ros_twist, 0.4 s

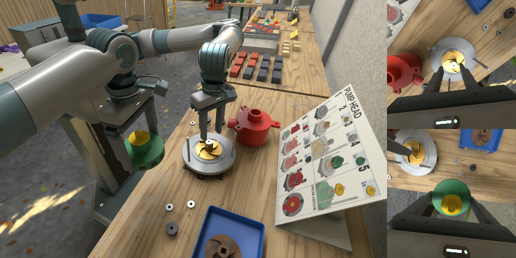R 459 -202 205, 0 1 -100, 11 -99 -1, 116. L 571 6 136, 0 0 -100, -48 -88 0, 52. Base. Camera 753 -444 586, -36 65 -67, 88 47 -2

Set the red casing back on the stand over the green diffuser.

right_twist: {linear: {x: 0.000, y: 0.000, z: 0.000}, angular: {x: 0.00, y: 0.00, z: 0.00}}
right_gripper: {position: 0.105}
left_twist: {linear: {x: 0.041, y: 0.076, z: 0.039}, angular: {x: 0.00, y: 0.00, z: 2.09}}
left_gripper: {position: 0.074}
cmd_vel: {linear: {x: 0.000, y: 0.000}, angular: {z: 0.000}}
